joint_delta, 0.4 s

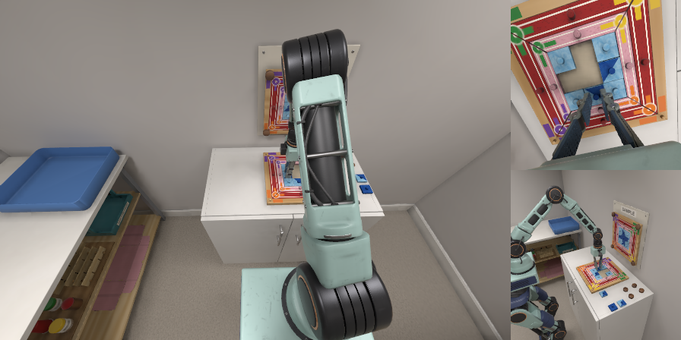R joints -10 45 -17 101 21 37 70, 532 -29 840, 0 0 -100, -100 0 0, 22. Torso joints 378. Base. Camera -4 133 1509, 63 -1 -77, -2 -100 0

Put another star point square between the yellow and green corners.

R517463493513483523470506
